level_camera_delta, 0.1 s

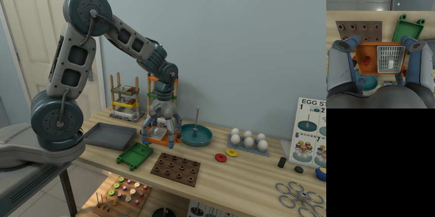R 13 401 613, 0 100 1, -42 -1 91, 142, tips 0 -80 158, 80 0 159, 0 80 159, -81 0 158. Base. Camera 529, 2 42 91, 100 -4 0

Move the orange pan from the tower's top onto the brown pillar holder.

R525522475500500499485t500514502i476501503m500476503r525501503 B500500500
